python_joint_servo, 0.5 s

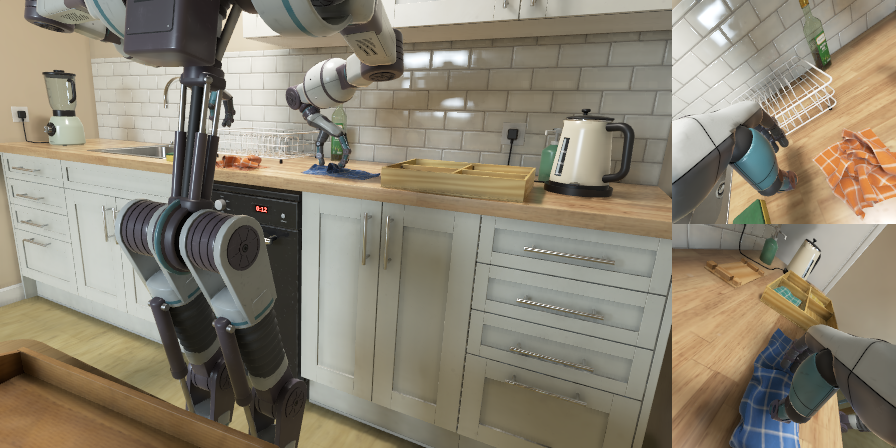R joints 90 -5 -99 60 70 -113 156, 705 128 953, 0 -2 -100, -2 -100 2, 61, tips 21 17 153, 30 98 154, 6 100 154. L joints 120 82 -121 97 79 -43 20, 660 594 1073, 0 1 -100, -100 0 0, 45, tips 22 -25 153, 30 -91 154, 5 -91 155. Torso joints 552. Base. Camera -654 -606 1128, 86 45 -25, 47 -88 3
right.servo_j([1.571, -0.089, -1.735, 1.048, 1.225, -1.964, 2.725])
right.gripper.move(0.061)
right.move_thumb(0.021, 0.017, 0.153)
right.move_index(0.030, 0.098, 0.154)
right.move_middle(0.006, 0.100, 0.154)
left.servo_j([2.100, 1.432, -2.105, 1.686, 1.378, -0.756, 0.348])
left.gripper.move(0.045)
left.move_thumb(0.022, -0.025, 0.153)
left.move_index(0.030, -0.091, 0.154)
left.move_middle(0.005, -0.091, 0.155)
torso.move(0.552)
base.move(0.000, 0.000, 0.000)

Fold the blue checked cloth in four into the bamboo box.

right.servo_j([1.542, -0.101, -1.744, 1.021, 1.203, -1.942, 2.721])
right.gripper.move(0.062)
right.move_index(0.030, 0.099, 0.154)
right.move_middle(0.006, 0.099, 0.154)
left.gripper.move(0.046)
left.move_middle(0.005, -0.091, 0.154)
